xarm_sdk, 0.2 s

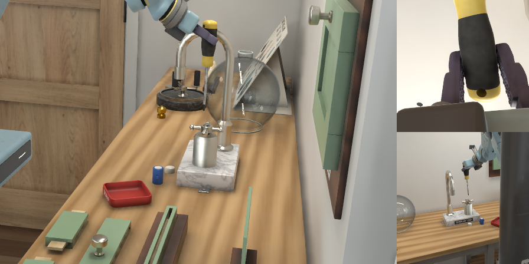R 671 8 1175, 78 33 -54, -41 91 -4, 32. Base. Camera 791 -1356 1415, -9 94 -32, 99 12 6
arm.set_servo_cartesian([670.8, 8.5, 1174.9, -176.0, 57.5, -152.3])
arm.set_gripper_position(380)
base.move(0.0, 0.0, 0.0)

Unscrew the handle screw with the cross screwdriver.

arm.set_servo_cartesian([677.5, 7.6, 1161.0, -178.8, 59.0, -155.1])
arm.set_gripper_position(10)
base.move(-0.1, 0.0, 0.0)
